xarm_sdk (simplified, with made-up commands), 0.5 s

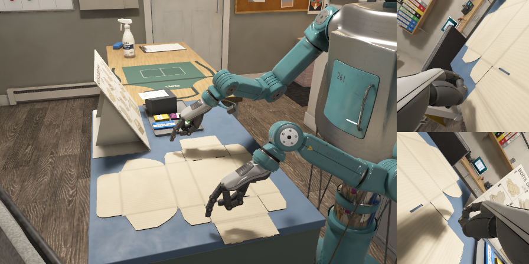R 573 -208 894, 8 -17 -98, 100 1 8, 0, tips 33 78 94, 29 110 121, 5 40 64. L 561 212 892, 7 16 -98, -100 1 -7, 0, tips 33 -78 94, 29 -110 121, 5 -41 64. Base. Camera 808 801 1430, -23 -86 -45, -97 26 0
right.set_servo_cartesian([573.2, -208.4, 894.1, 175.1, 9.8, 89.7])
right.set_gripper_position(0)
right.move_thumb(32.7, 78.2, 94.2)
right.move_index(29.1, 109.8, 121.2)
right.move_middle(5.0, 39.9, 63.6)
left.set_servo_cartesian([561.5, 211.8, 891.7, -175.9, 9.5, -90.2])
left.set_gripper_position(0)
left.move_thumb(32.5, -77.8, 94.0)
left.move_index(29.0, -109.8, 121.1)
left.move_middle(5.1, -40.6, 63.6)
base.move(0.0, 0.0, 0.0)

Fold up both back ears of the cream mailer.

right.set_servo_cartesian([572.8, -208.3, 894.3, 175.1, 9.7, 89.7])
right.move_thumb(32.5, 77.8, 94.9)
right.move_index(29.0, 110.1, 121.2)
right.move_middle(4.9, 39.9, 63.5)
left.set_servo_cartesian([573.0, 211.6, 892.7, -175.4, 9.9, -90.2])
left.move_index(29.1, -109.8, 121.1)
left.move_middle(5.1, -40.6, 63.5)
